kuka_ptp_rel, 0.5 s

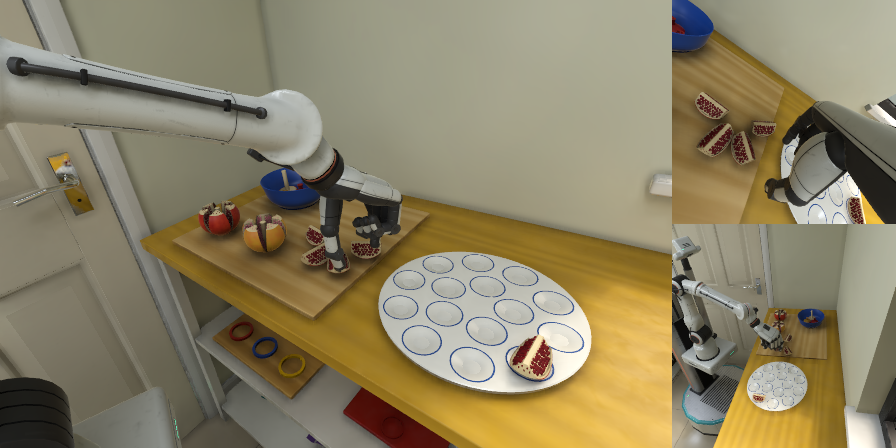R joints -8 -8 118 -5 38 -18, 572 104 91, 0 -1 -100, 98 22 0, 48, tips 21 19 176, 21 114 178, 9 62 105, -14 57 94, -30 55 85. Torso joints 333. Base. Camera 282 -365 452, 41 77 -48, 86 -51 -9

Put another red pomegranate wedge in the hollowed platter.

PTP_REL {A1 -15.18, A2 -0.18, A3 0.17, A4 -17.44, A5 1.28, A6 26.50}
GRIP(48.0)
